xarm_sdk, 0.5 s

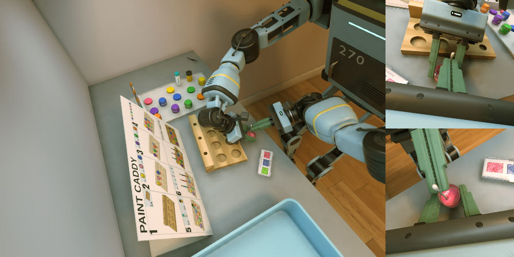R 468 -55 20, -71 27 -65, 36 93 0, 35. L 459 -59 58, 84 -31 -44, -35 -94 0, 1. Base. Camera 818 270 683, -19 -56 -80, -90 43 -8
right.set_servo_cartesian([467.8, -54.9, 19.8, -179.6, -49.5, 158.5])
right.set_gripper_position(270)
left.set_servo_cartesian([458.6, -58.8, 57.8, -179.4, -63.9, -21.0])
left.set_gripper_position(9)
base.move(0.0, 0.0, 0.0)

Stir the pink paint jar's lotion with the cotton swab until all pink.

right.set_servo_cartesian([468.2, -54.5, 19.8, -179.6, -49.5, 158.5])
right.set_gripper_position(241)
left.set_servo_cartesian([449.9, -49.6, 58.0, -179.6, -63.9, -20.9])
left.set_gripper_position(0)
base.move(0.1, -0.1, 0.0)
